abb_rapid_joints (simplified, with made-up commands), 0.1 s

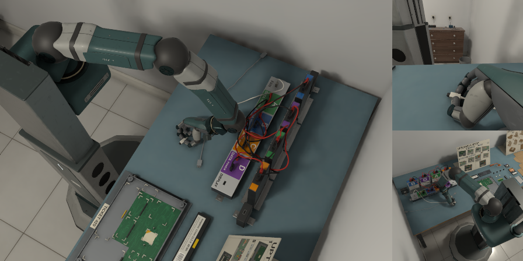R joints 69 82 75 74 -127, 147 -326 -4, -59 20 -78, 32 95 0, 1, tips 18 34 105, 19 57 107, 6 44 71. Torso joints 768. Base. Camera -331 -823 1431, 34 30 -89, 55 -83 -7
MoveAbsJ [69.0,81.9,75.4,74.1,-126.6], v10, fine, tool0;
g_MoveTo 1.2;
Set_thumb [18.3,34.5,105.5];
Set_index [19.3,57.5,107.1];
Set_middle [6.3,43.8,71.4];
Set_torso [768.1];
Set_base [0.0,0.0,0.0];

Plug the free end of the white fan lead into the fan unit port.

MoveAbsJ [68.9,82.0,75.2,74.2,-126.5], v10, fine, tool0;
g_MoveTo 0.0;
Set_thumb [19.2,44.4,100.8];
Set_index [20.7,47.9,102.2];
Set_middle [6.3,43.8,68.5];
